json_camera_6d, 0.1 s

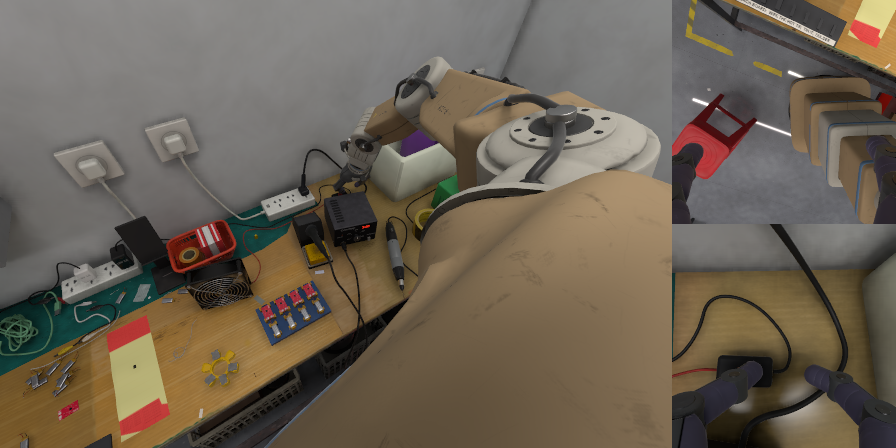R 43 -114 939, -11 27 96, 91 -37 21, 33, tips 0 -26 147, 0 24 146. L -380 346 166, 0 64 77, 57 -63 53, 126, tips 0 75 146, 0 -74 147. Base. Head -55 50. Camera 688, 0 -64 -77
{"right": {"position": [0.043, -0.114, 0.939], "rotation": [-0.411, -0.888, 0.208, 0.905, -0.371, 0.205], "gripper": 0.033, "thumb": [0.000, -0.026, 0.147], "index": [0.000, 0.024, 0.146]}, "left": {"position": [-0.380, 0.346, 0.166], "rotation": [-0.819, -0.439, 0.368, 0.573, -0.628, 0.527], "gripper": 0.126, "thumb": [0.000, 0.075, 0.146], "index": [0.000, -0.074, 0.147]}, "base": [0.000, 0.000, 0.000], "head": [-0.960, 0.873]}

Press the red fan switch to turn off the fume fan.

{"right": {"position": [0.046, -0.120, 0.921], "rotation": [-0.414, -0.886, 0.207, 0.905, -0.376, 0.199], "gripper": 0.037, "thumb": [0.000, -0.030, 0.149], "index": [0.000, 0.024, 0.146]}, "left": {"position": [-0.379, 0.345, 0.166], "rotation": [-0.819, -0.440, 0.368, 0.573, -0.628, 0.526], "gripper": 0.126, "thumb": [0.000, 0.075, 0.146], "index": [0.000, -0.074, 0.147]}, "base": [0.000, 0.000, 0.000], "head": [-0.959, 0.873]}
